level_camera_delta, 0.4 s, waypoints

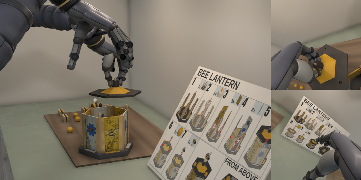R -79 156 956, 0 100 0, 97 0 26, 96, tips 15 -12 123, 21 106 124, 4 106 125, -13 107 122, -28 104 102. L -68 284 1373, 1 100 0, -70 1 -71, 14, tips 14 -33 123, 25 -63 125, 7 -62 125, -10 -41 57, -22 -41 51. Camera 470, 0 22 98, 100 1 0

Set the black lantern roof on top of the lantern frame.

R500500500 L481480405500498501486t503477491i497516494m499513494r500498499l500500500
